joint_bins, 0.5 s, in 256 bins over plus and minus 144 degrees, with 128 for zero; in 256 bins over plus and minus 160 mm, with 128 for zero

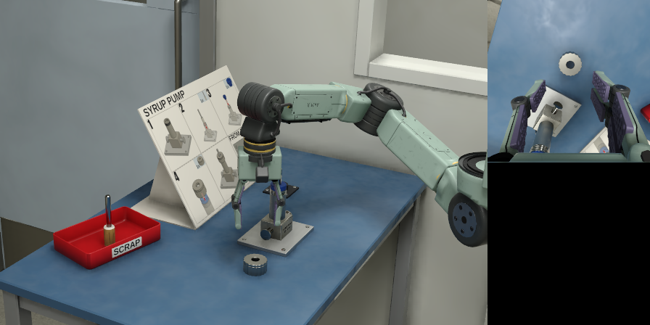R joints 36 106 -72 106 -69 102 -46, 645 155 118, 0 0 -100, 85 52 0, 66. Torso joints 565. Camera -19 1483 852, 43 -82 -38, -88 -47 2

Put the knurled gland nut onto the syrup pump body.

127 125 125 130 125 126 121 140 128
